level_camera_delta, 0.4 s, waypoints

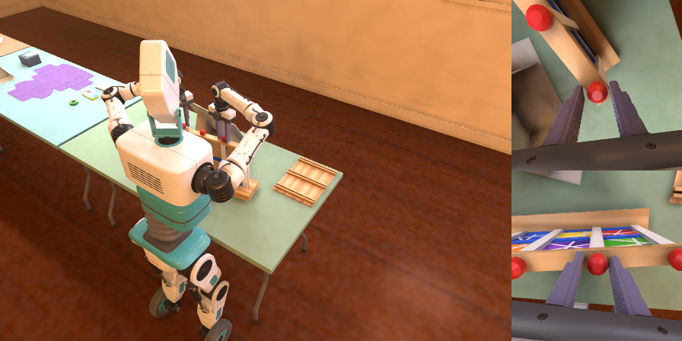R -148 1022 1382, 0 100 0, 80 0 -60, 38. L -358 1021 1484, 0 100 0, -80 0 -60, 38. Base. Camera 1334, 0 66 75, 100 -1 0

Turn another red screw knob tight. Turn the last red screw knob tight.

R500500500501398500500 L500500500500420500500 B500500500
